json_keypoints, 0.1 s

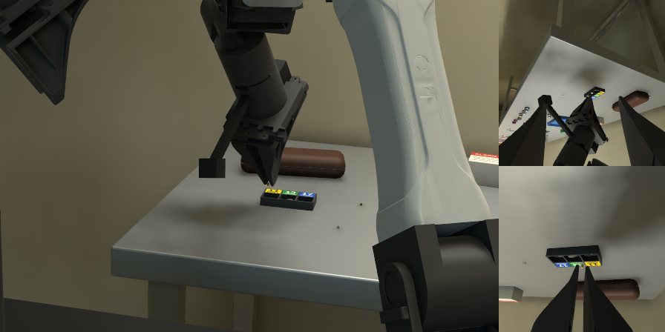R 506 -88 45, 60 -19 -78, 31 95 0, 7. L 346 129 165, 34 -51 -79, 80 59 -4, 75. Camera -463 -260 332, 94 19 -27, 21 -98 5
{"right": {"points": [434.8, -64.9, 138.8, 502.2, -100.6, 45.1, 510.4, -75.1, 45.1]}, "left": {"points": [305.3, 190.4, 259.4, 383.9, 157.1, 162.6, 307.4, 100.8, 166.6]}}

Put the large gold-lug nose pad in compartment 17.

{"right": {"points": [454.2, -71.7, 136.5, 514.4, -118.3, 42.9, 526.5, -95.5, 42.8]}, "left": {"points": [305.2, 190.4, 259.4, 383.9, 157.1, 162.6, 307.5, 100.8, 166.6]}}
